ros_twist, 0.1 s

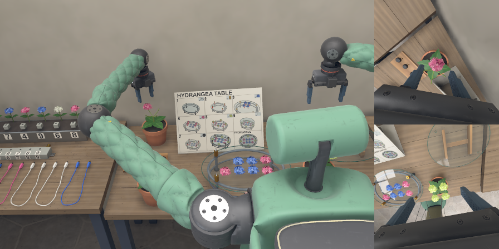R 631 -213 383, 0 0 -100, 0 -100 0, 110. L 941 536 248, 0 0 -100, 64 -76 0, 60. Camera -555 257 1168, 80 5 -59, 1 -100 -7

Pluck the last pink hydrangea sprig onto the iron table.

right_twist: {linear: {x: 0.004, y: -0.001, z: -0.002}, angular: {x: 0.00, y: 0.00, z: 0.00}}
right_gripper: {position: 0.110}
left_twist: {linear: {x: 0.000, y: -0.003, z: -0.025}, angular: {x: -0.01, y: 0.01, z: -0.05}}
left_gripper: {position: 0.060}
